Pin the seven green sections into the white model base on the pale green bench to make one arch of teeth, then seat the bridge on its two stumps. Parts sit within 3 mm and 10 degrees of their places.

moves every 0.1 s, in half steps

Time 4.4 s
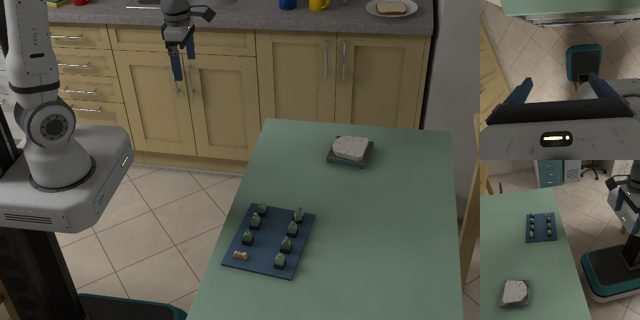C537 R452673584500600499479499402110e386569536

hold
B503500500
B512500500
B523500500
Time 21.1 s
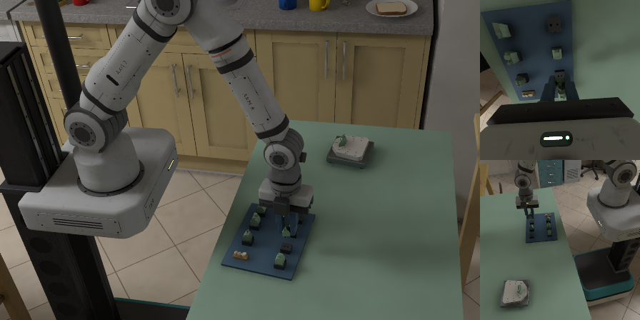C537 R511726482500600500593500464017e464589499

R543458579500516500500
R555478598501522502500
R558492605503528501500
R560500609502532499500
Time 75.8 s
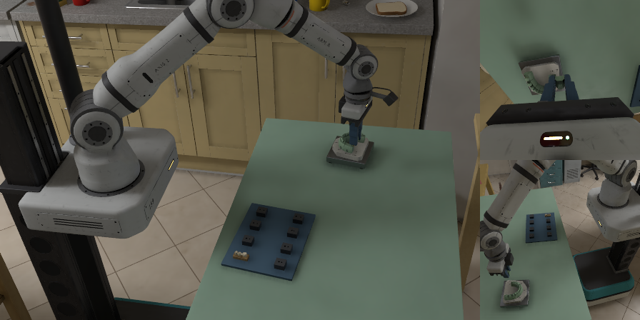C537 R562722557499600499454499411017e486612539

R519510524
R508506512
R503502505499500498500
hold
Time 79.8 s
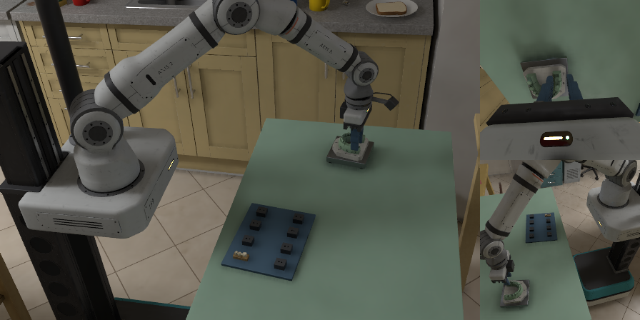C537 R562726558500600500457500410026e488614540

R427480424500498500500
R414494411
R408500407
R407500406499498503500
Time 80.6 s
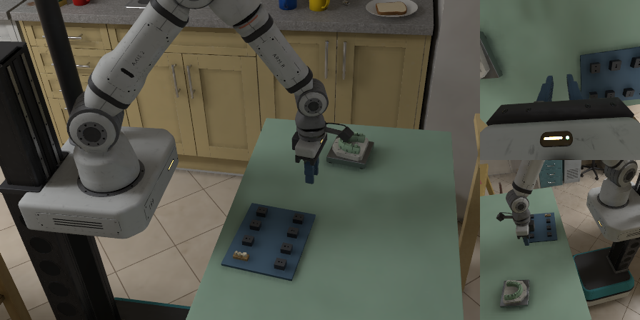C537 R526724521500600500461500408026e470591520

R409500406500496500500
R408500405498496501500
R408500405
R409498406498498501500
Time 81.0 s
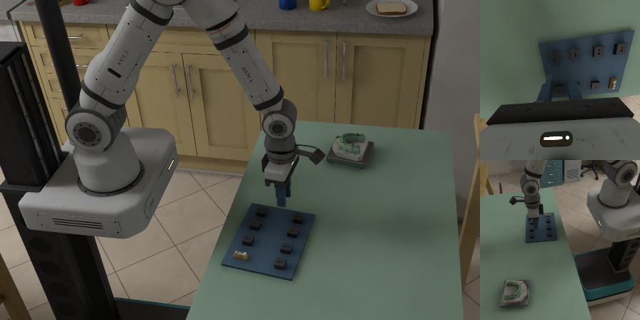C537 R508724501501600500463501407026e461585509

R409500406498496501500
R413504409
R421512416498498501500
R434524430498498501500
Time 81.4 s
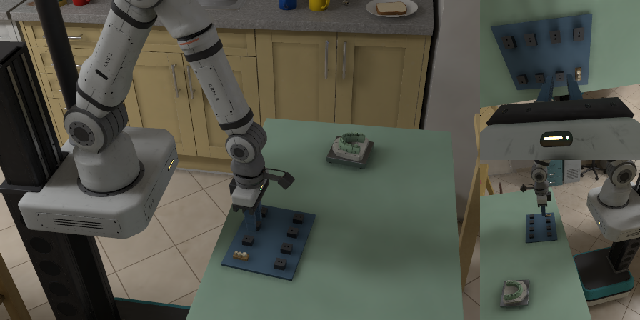C537 R490725483501600500465501406026e453582499

R453540450
R472548469499498503500
R488542486
R497530495
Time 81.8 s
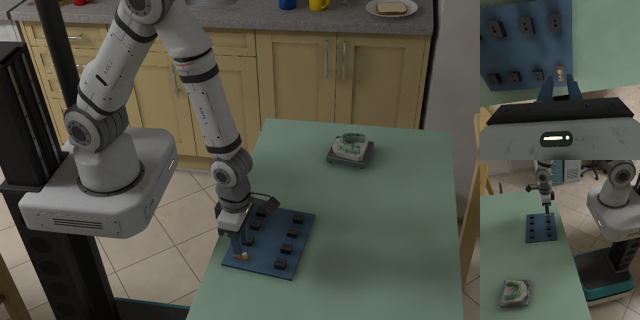C537 R483733475500600500466500406026e457586490

R499514498
hold
hold
R501512502
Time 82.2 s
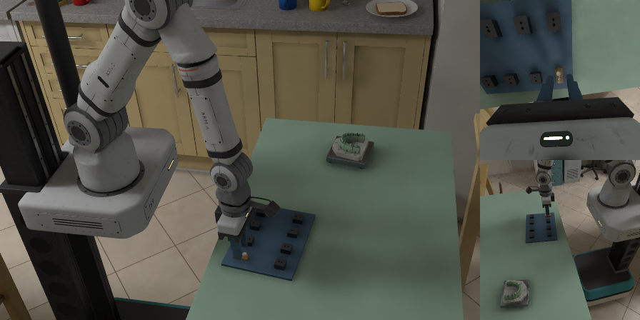C537 R483735475500600500466500406026e458588489

R500524504
R500522504
hold
R500500500
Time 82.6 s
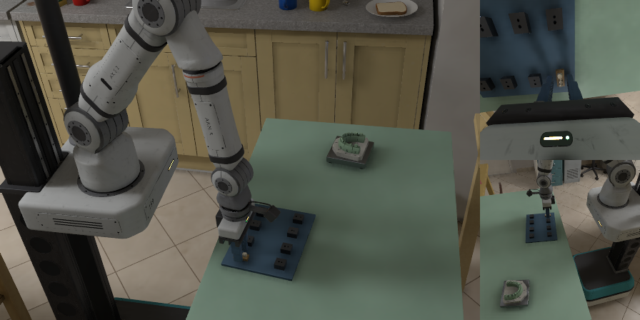C537 R482739476500600500466500406026e461590488

hold
hold
hold
R500498500500500500474
hold
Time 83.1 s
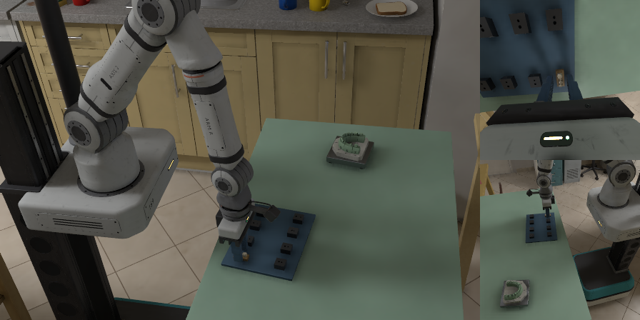C537 R483739476500600500466500406026e461590488

hold
hold
hold
hold
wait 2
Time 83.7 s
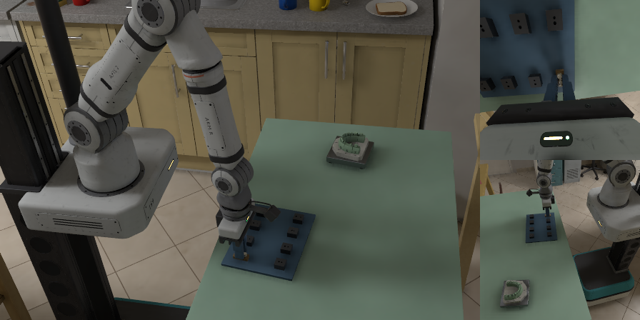C537 R483739476500600500466500406009e461590488

R500482500
R502460504
R508440512
R520432526500502500500
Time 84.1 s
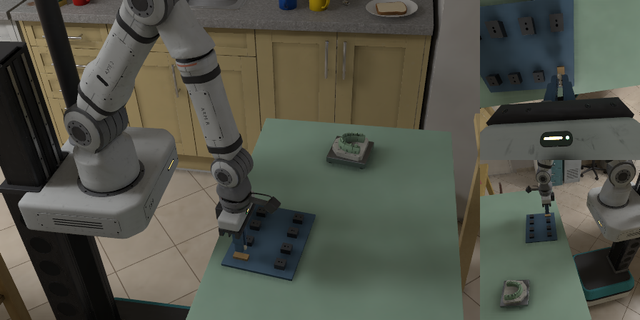C537 R483732477500600500466500406009e456585492

R543440550500504500500
R564456576502506499500
R580478590502510499500
R585492596502512499500
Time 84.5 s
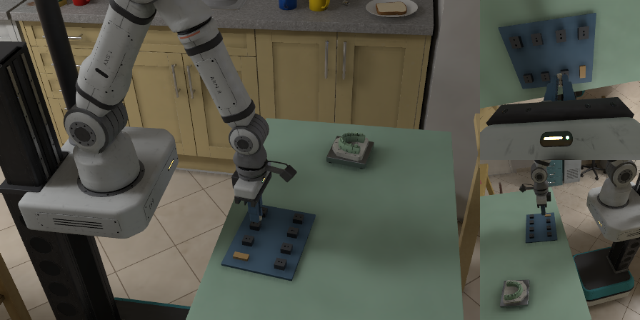C537 R495722490500600499461500408009e453581504

R584500599503514501500
R585502601502514499500
R587502600502514499500
R587502600502514499500
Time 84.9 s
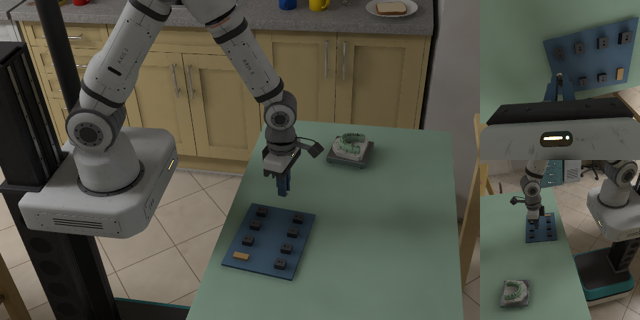C537 R513722511500600499452499412009e462585515

R586500598502516499500
R584502599502516499500
R585502601502514499500
R587502600502514499500
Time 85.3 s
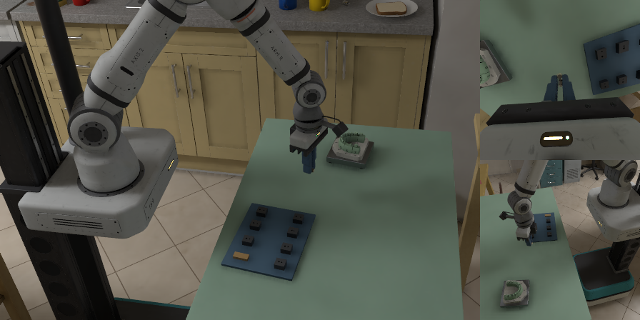C537 R530722531500600499443499418009e471591526

R586500598502514499500
R584500597502514499500
R578502591502514499500
R571504581502512499500
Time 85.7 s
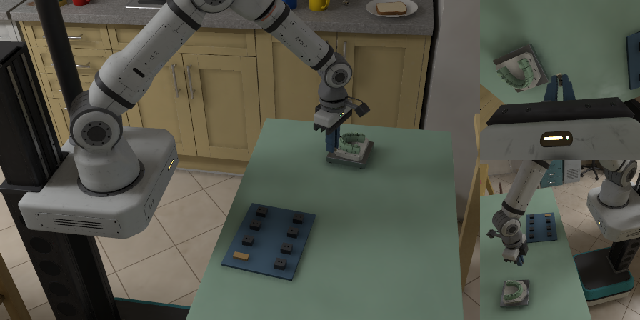C537 R547722552500600500435500424009e479601536

R560506567500510500500
R546510553500508500500
R531514536
R519516520
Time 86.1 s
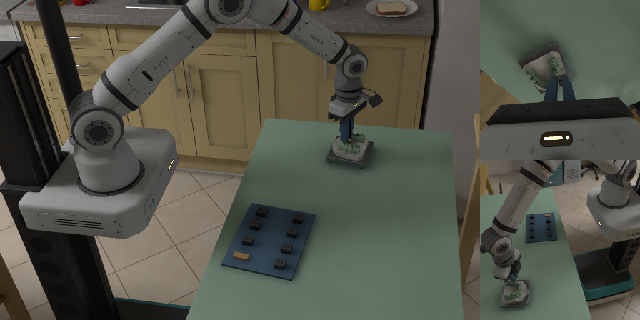C537 R557724563500600499431499428009e485610543

R507512510
R502504504
hold
hold
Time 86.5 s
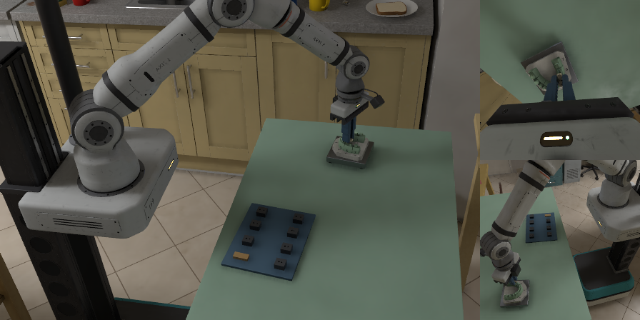C537 R558725564500600500431500428009e486612543

hold
hold
R500504500
R500510500
R500512500
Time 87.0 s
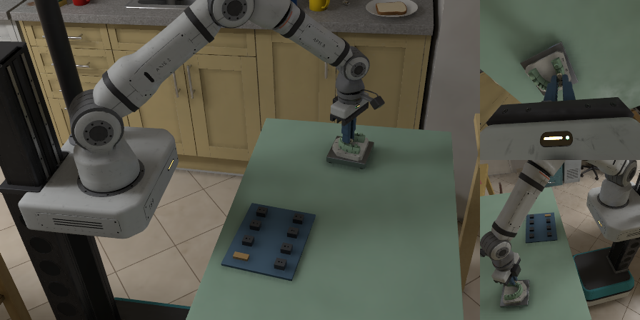C537 R558726564500600500431500428009e486613543

R500512500
R499508498
R500506500
R500504500
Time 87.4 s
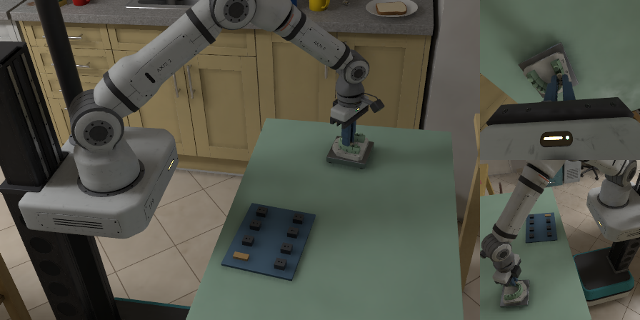C537 R558728564500600500431500428009e487614544

R500504500
R500504500
R500506500
R500508500
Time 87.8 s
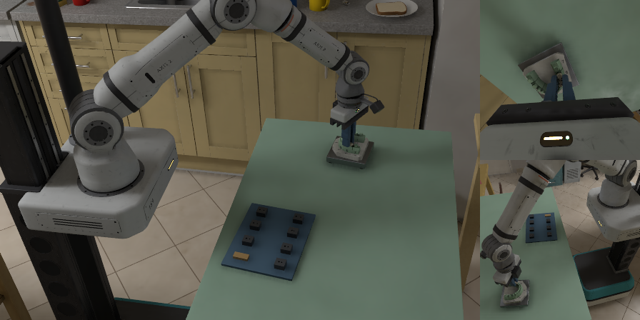C537 R558729564500600500431500428009e487614544

R500500500
hold
hold
hold
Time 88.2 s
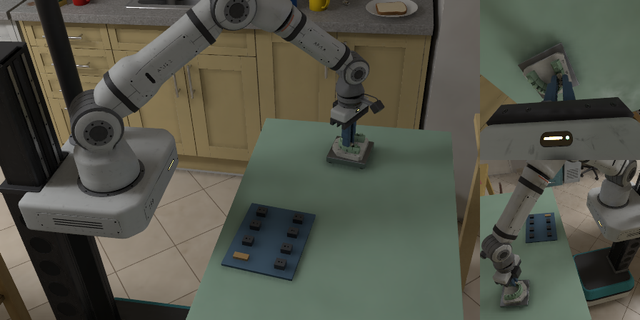C537 R558729564500600500431500428009e487614544

hold
hold
R500500500500500500521
hold
hold
